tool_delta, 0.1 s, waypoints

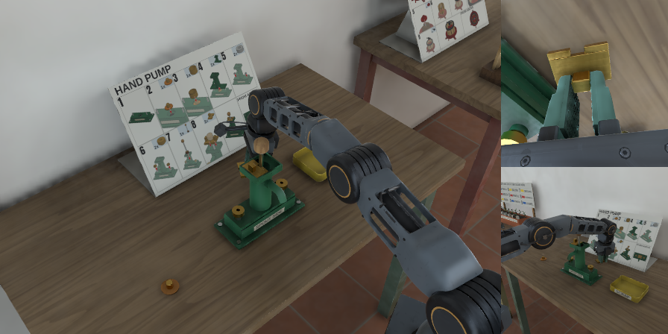R 8 940 1013, -17 99 -4, -22 0 97, 15. Camera 1009, 0 69 73, 100 0 0

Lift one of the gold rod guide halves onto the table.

R495504539498500505485
